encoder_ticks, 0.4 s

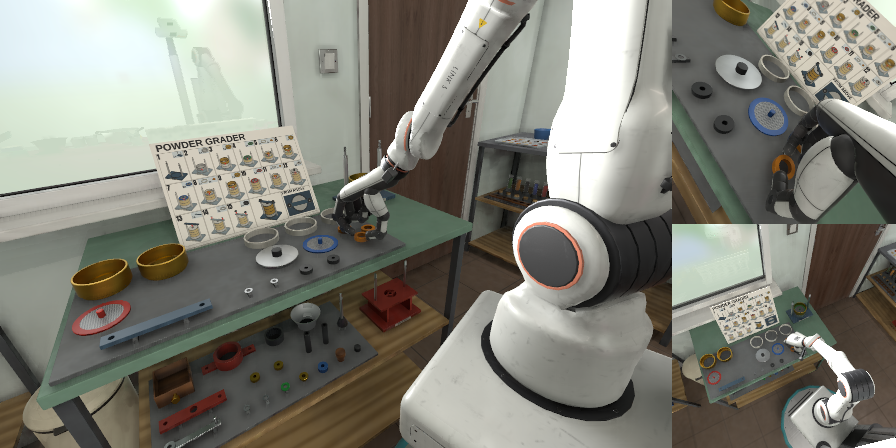R joints 29 3 136 56 29 -102, 498 -132 24, -1 0 -100, 99 17 -1, 15, tips 24 40 154, 25 91 156, 9 61 96, -14 57 85, -30 57 77. Torso joints 405. Base. Camera 56 403 392, 63 -64 -43, -73 -68 -6
2381,2077,3593,2690,2373,889,15,24,40,154,25,91,156,9,61,96,-14,57,85,-30,57,77,405,0,0,2048

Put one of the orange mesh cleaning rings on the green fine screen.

2381,2052,3586,2623,2393,951,0,25,46,152,26,85,154,9,62,90,-14,58,81,-30,59,73,405,0,0,2048
